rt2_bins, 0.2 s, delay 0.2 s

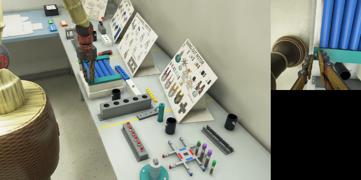R 407 293 133, 0 0 -100, 99 14 0, 15. Base. Camera 205 -851 886, 31 75 -59, 93 -36 3

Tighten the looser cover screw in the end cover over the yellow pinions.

0 127 128 160 127 128 128 148 128 128 128
